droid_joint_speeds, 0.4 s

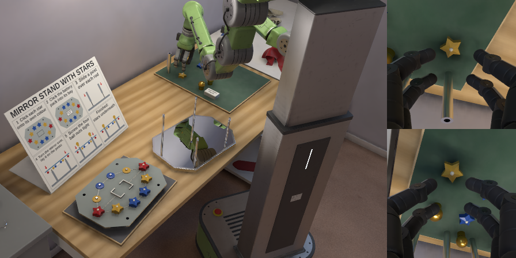R joints -17 10 34 60 141 123 10, 552 -35 80, 6 8 -99, -82 57 0, 34, tips 19 -25 146, 18 25 147, -18 25 146, -18 -25 146. L joints -4 10 17 84 123 137 87, 535 190 82, 7 8 -99, -73 68 1, 46, tips 19 34 147, 18 -27 147, -18 -27 147, -18 29 147. Torso joints 729. Base. Camera -1077 917 1172, 69 -35 -64, -39 -92 8

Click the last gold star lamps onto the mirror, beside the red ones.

[0.00, 0.00, -0.01, 0.00, 0.00, -0.01, 0.01, 0.73, 0.000, 0.000, 0.000, 0.000, 0.000, 0.000, 0.000, 0.000, 0.000, 0.000, 0.000, 0.000, 0.00, 0.00, -0.01, 0.00, 0.01, -0.01, 0.01, 0.81, 0.000, -0.004, 0.000, 0.000, 0.008, -0.001, 0.000, 0.003, -0.001, 0.000, -0.005, -0.001, 0.000, 0.000, 0.000, 0.000]
